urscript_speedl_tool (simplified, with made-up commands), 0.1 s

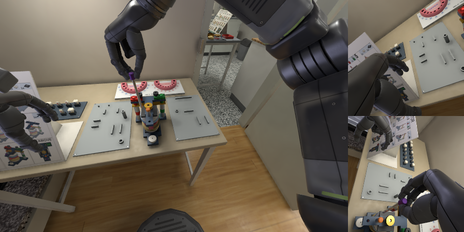R -98 141 280, 0 100 0, -98 0 21, 1, tips 14 39 123, 25 59 125, 6 51 124, -10 43 56, -22 42 51. L -303 236 166, 0 100 1, 36 1 -93, 74, tips 15 -2 124, 24 -91 126, 7 -92 125, -10 -40 66, -21 -39 59. Base. Camera 1249, 3 72 69, 100 -4 0

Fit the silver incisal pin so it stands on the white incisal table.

right: speedl(in_tool([0.041, -0.075, 0.045, 0.02, -0.01, -0.42]), a=5)
right: rq_move(255)
right: set_thumb([0.000, 0.000, 0.000])
right: set_index([-0.002, -0.012, 0.007])
right: set_middle([0.000, 0.015, 0.012])
right: set_ring([0.000, 0.000, 0.000])
right: set_little([0.000, 0.000, 0.000])
left: speedl(in_tool([0.000, 0.000, 0.000, 0.00, 0.00, 0.00]), a=5)
left: rq_move(57)
left: set_thumb([0.000, 0.000, 0.000])
left: set_index([0.000, 0.000, 0.000])
left: set_middle([0.000, 0.000, 0.000])
left: set_ring([0.000, 0.000, 0.000])
left: set_little([0.000, 0.000, 0.000])
set_base([0.000, 0.000, 0.00])
